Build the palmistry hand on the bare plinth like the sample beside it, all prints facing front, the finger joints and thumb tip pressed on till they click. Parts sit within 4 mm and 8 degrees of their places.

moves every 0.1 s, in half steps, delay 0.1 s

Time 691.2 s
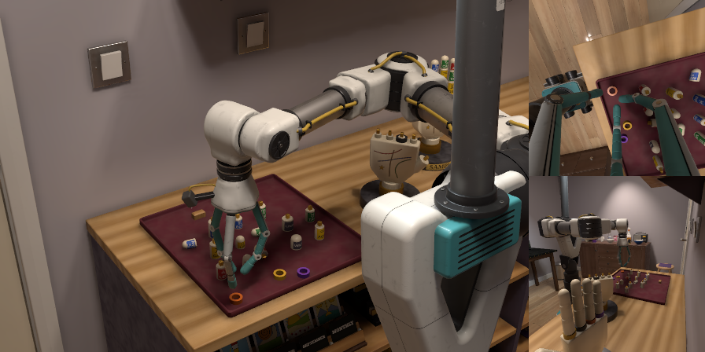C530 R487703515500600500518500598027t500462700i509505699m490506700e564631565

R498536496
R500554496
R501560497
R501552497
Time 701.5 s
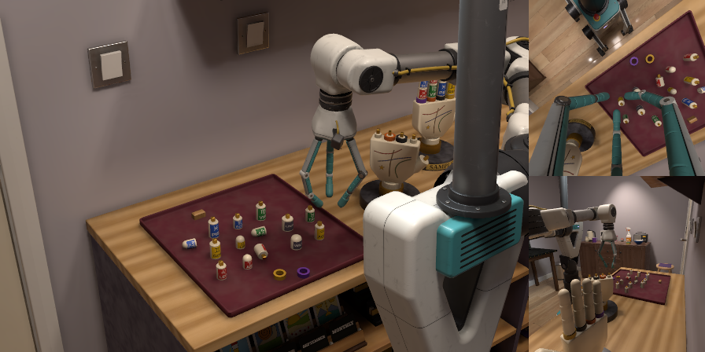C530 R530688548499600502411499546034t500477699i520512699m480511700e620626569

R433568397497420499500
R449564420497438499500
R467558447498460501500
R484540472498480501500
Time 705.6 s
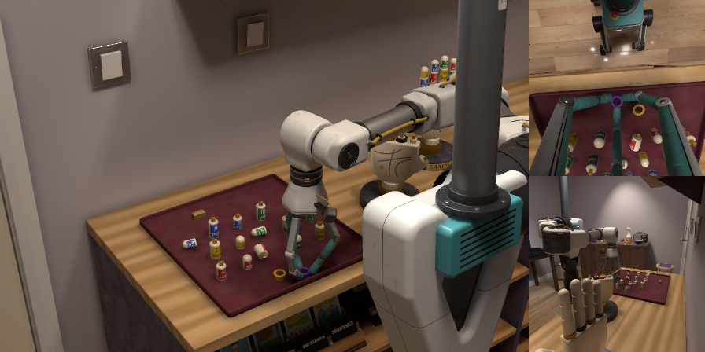C530 R518716531500600500400500500019t500484699i515508699m487507699e601642571

hold
R501474497
R504450503502502499500
R511426517502510499500
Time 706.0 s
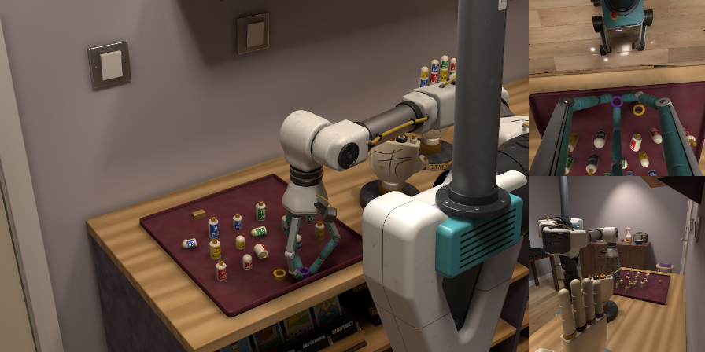C530 R518715531500600500400500500019t500484699i514508699m487507699e601642571

R522418536502522499500
R536420558500534500500
R545428574500542500500
R552434583500548500500
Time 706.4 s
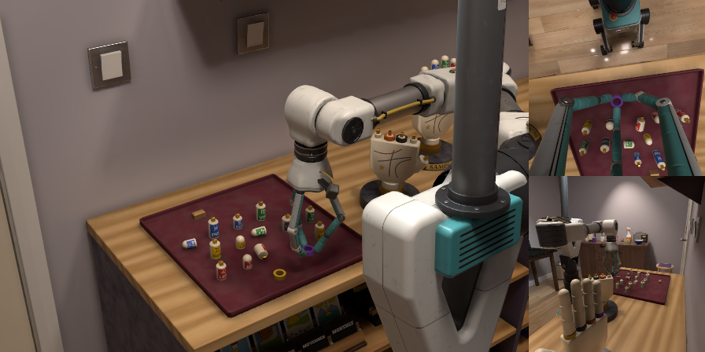C530 R521704536500600500400500509019t500484699i514508699m487507699e606635571

R552438588500550500500
R552438588500550500500e581470484
R552438588500550500500e576472482
R554438587500550500500e566472481
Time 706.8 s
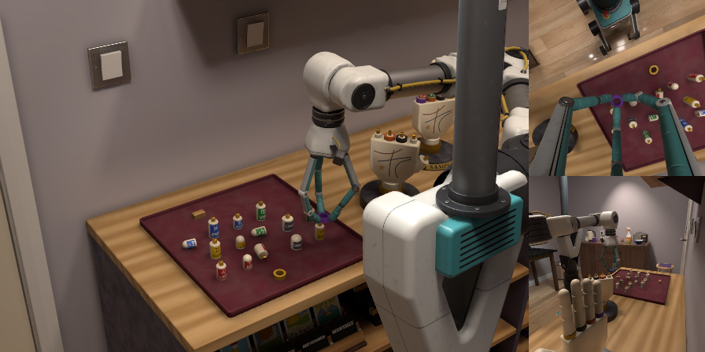C530 R530694550500600500407500536019t500484699i514508699m487507699e619630569

R554438587501550497500
R554440587501550497500i487491495
R552438588502550499500
R552438588500550500500
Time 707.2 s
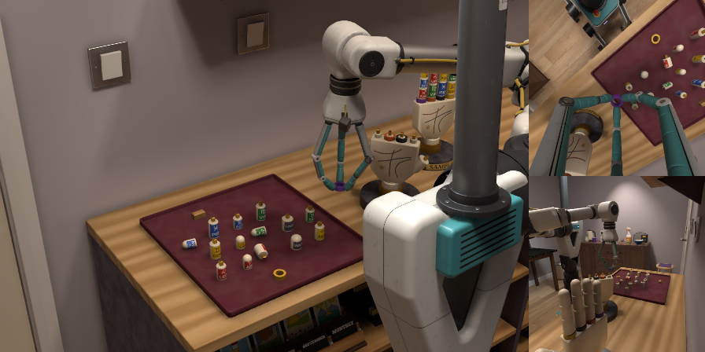C530 R539684565500600500420500560019t500484699i514508699m487507699e629626566

R552438588500550500500
R554442587500550500500
R555444589502550499500
R556446591502550499500
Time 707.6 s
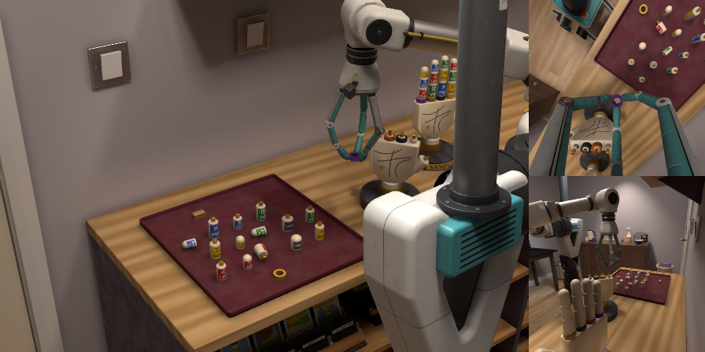C530 R547675579500600499439500580019t500484699i515508699m487507699e635624564

R557448592502550499500e520488490
R557452592502550499500e514488493
R554460587502548499500i486493495e513490494
R544480572502540499500e509498496
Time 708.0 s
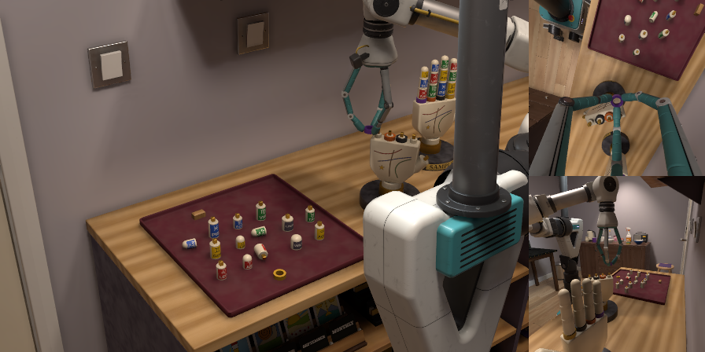C530 R557667594499600499464500593019t500484699i515508699m487507699e639622562

R532502551502528499500e507500496
R518508527502516499500e505502497
R507508510e504504498
Re500504500
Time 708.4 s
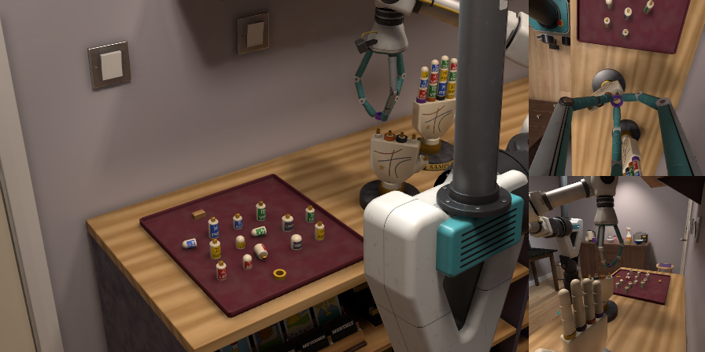C530 R563665604500600500481500598019t500484699i514508699m487507699e640621562

hold
hold
hold
hold
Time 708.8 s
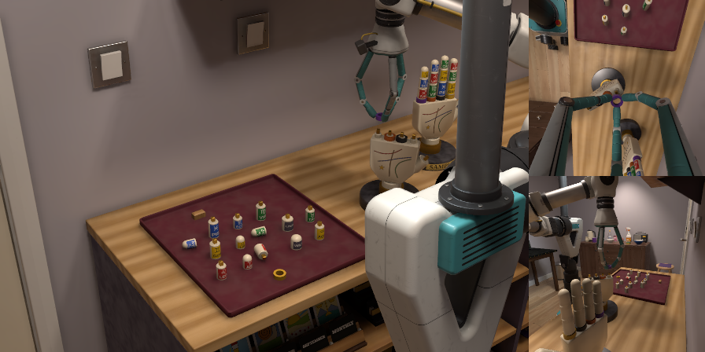C530 R563666605500600500483500598019t500484699i514508699m487507699e640622562

hold
R500496496
hold
R500496496
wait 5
R503496496501498502500
R504496498502496504500
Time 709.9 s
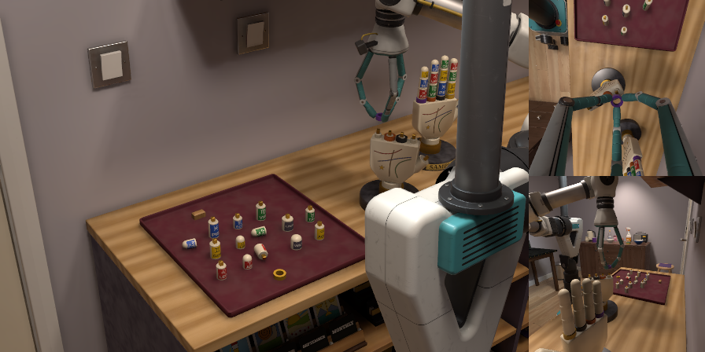C530 R563666605500600500483500598019t500484699i514508699m487507699e640622561

hold
R503496496
R500496496500498500500
Ri486491494m513493495
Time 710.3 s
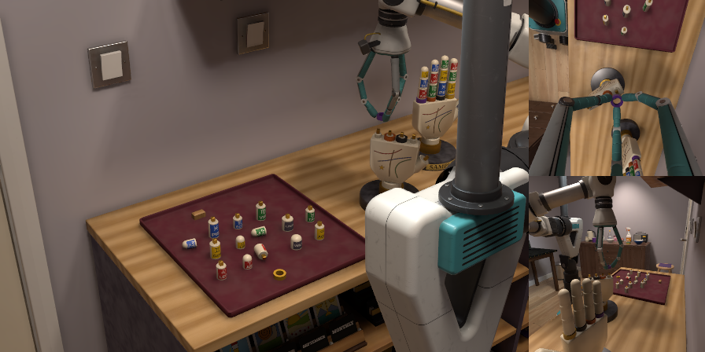C530 R564666605498600501481499598019t500484699i514508699m487507699e641622561

hold
hold
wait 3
R492508493500502500500
R486522489499504498500
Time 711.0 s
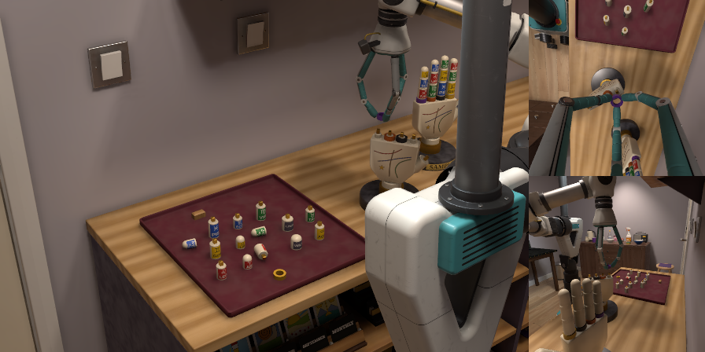C530 R564666605498600501480499598019t500484699i514508699m487507699e641622561

R486536489
R491542491
R497538495
R500530496
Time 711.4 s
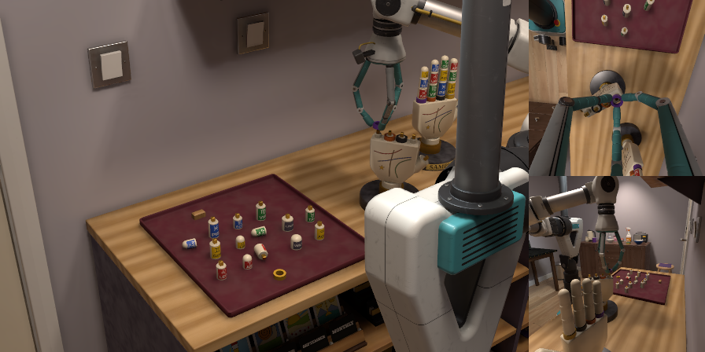C530 R562672604499600500482500598019t500484699i514508699m487507699e640623561

R500522496
R498518496
hold
hold
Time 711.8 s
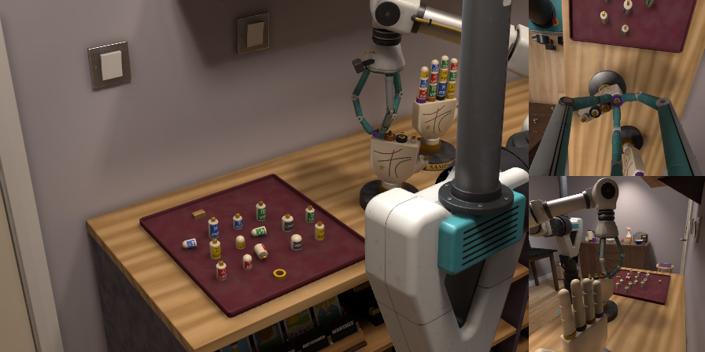C530 R562676603499600500482500598019t500484699i514508699m487507699e641625561

hold
hold
Rt500507498i489494496m510494497
Rt500502499i496498499m503498499
Rt500499500i501500500m499500500
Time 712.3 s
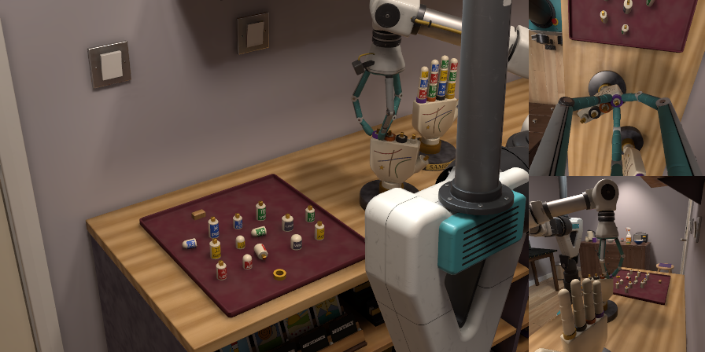C530 R562676604499600500482500598019t500483699i514508699m487507700e641625561

Rt500499500i501500500m499501500
Rt500498500i502501500m499501500
Rt500498500i502501500m499501500
Rt500497500i502501500m498501500
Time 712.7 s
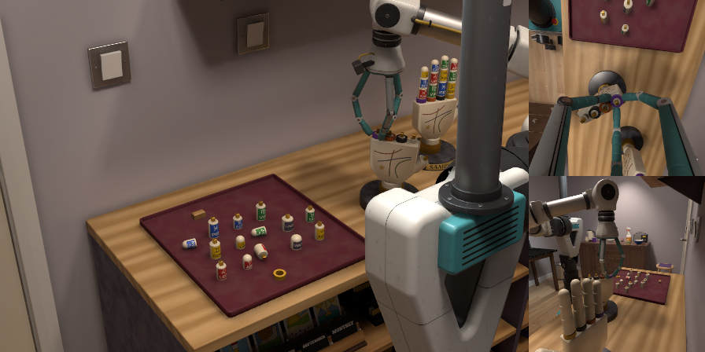C530 R562676604499600500482500598024t500481699i516509699m485508700e641625561

Rt500499500i502501500m496502500
Rt500499500
Ri501501500
R498494496
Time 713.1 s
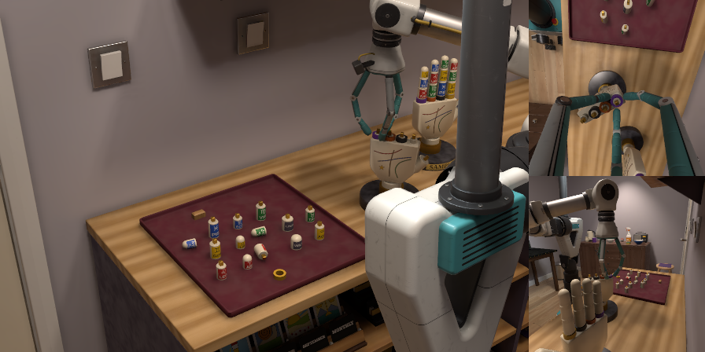C530 R562676604499600500482500598029t500479699i519510699m481510700e641625561

R498476496
R496456491
R481450471500492500500
R464460446500482500500
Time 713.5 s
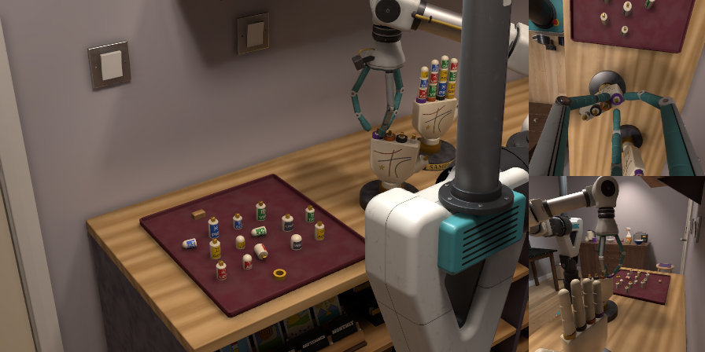C530 R561673603499600500482500598030t500479699i519511699m481511700e641624561

R446486422502470499500e479490508
R432508404502464499500e476496510
R425526394500458500500e472500512
R421534390499458498500
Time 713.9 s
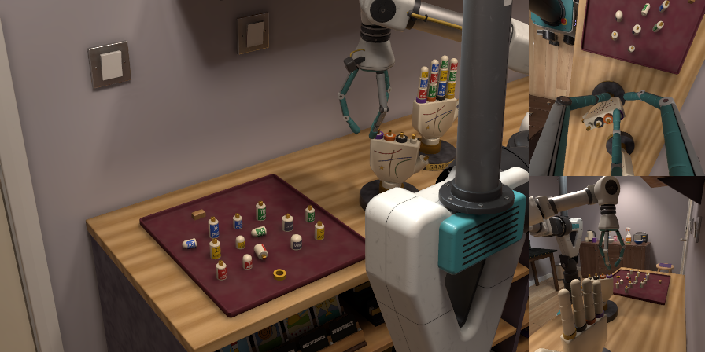C530 R553671592500600501467499594030t500479699i519511699m481511700e638623563

R421536390497456499500
R420536388500456500500
R422536387498458501500
R422538387498458501500
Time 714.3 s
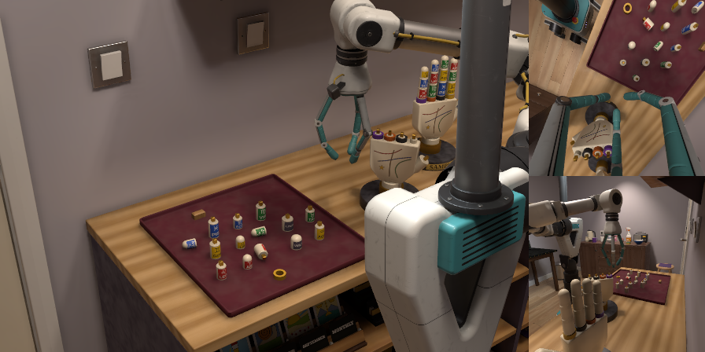C530 R540677575500600501445499584030t500479699i519511699m481511700e630623566

R422538387498458501500e428506518
R420538388500456500500e419510518
R423540389500456500500e419512516
R424546391500458500500e411520513
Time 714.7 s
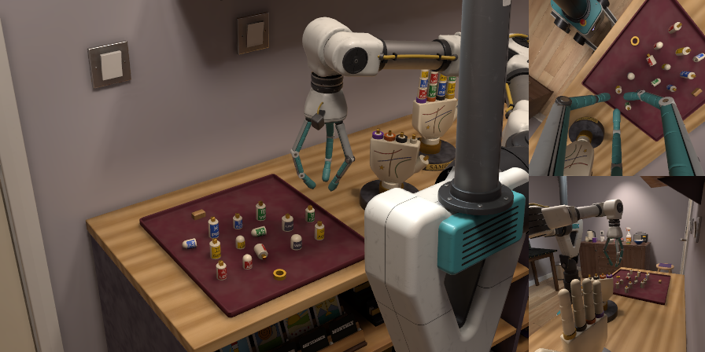C530 R527683557500600501427500568030t500479699i519511699m481511700e618624569

R425552394498458501500e409524509
R426556396498458501500
R428560400498458501500
R434560408500460500500
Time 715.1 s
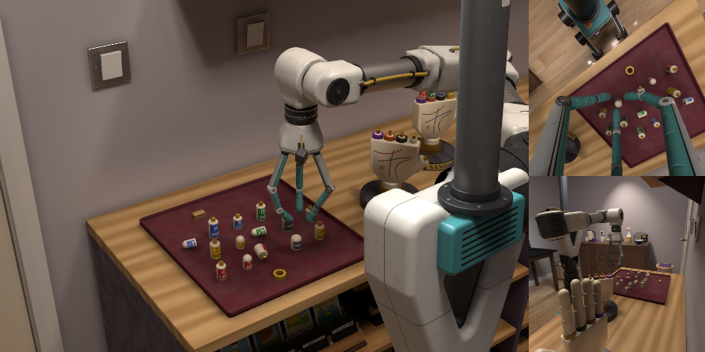C530 R515692541500600500413500550030t500479699i519511699m481511700e602627571

R451560428500470500500
R470554452501482502500
R486538476
R495518489499496503500
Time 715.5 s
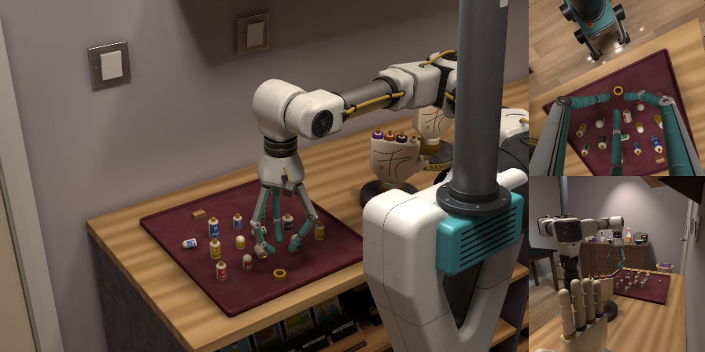C530 R507702530501600500406501535030t500479699i519511699m481511700e589633571

hold
hold
R501498497
hold
hold
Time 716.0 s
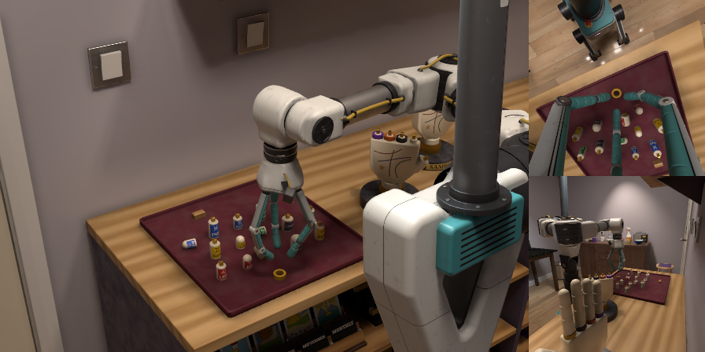C530 R507703530500600500406500534030t500479699i519511699m481511700e589635571

hold
R500500500
hold
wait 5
R500516496t500498501i501501500m499501500
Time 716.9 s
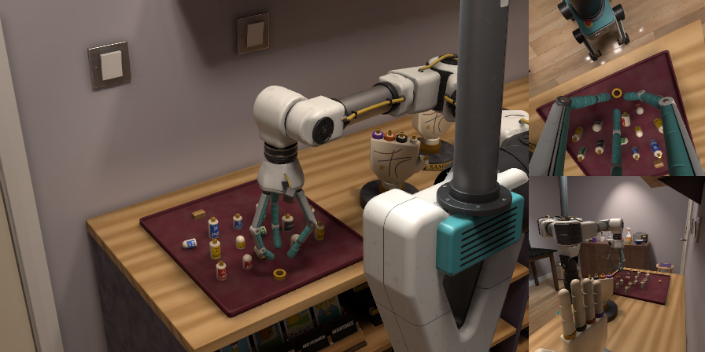C530 R507703530500600500406500534030t500479699i519511699m481511700e589635571

R499534494
R501552493t500498500
R500558496
R500552496
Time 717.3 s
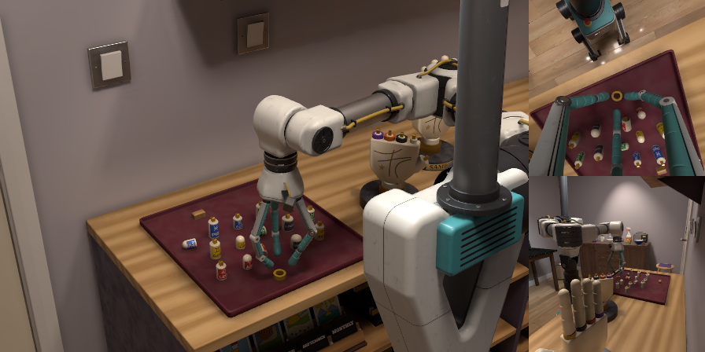C530 R507709530500600500406500534033t500477700i520512700m480511700e589638571

R499540498
R501524497
hold
hold
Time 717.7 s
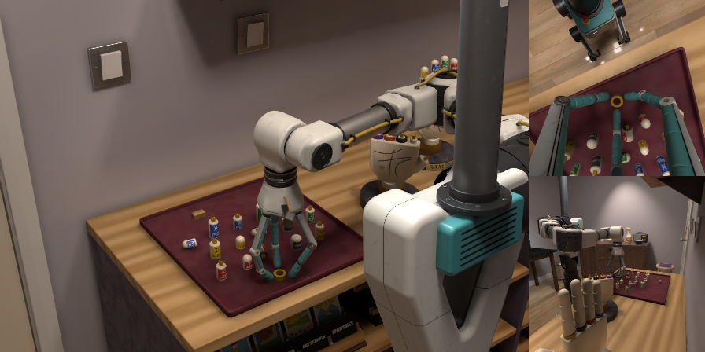C530 R507715530500600500406500534034t500476699i520512700m480511700e589642570

R499500498
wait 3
Rt500502500i498498500m503498499
Rt500504500i496497500m505497499
Rt500504500i496497500m505497500
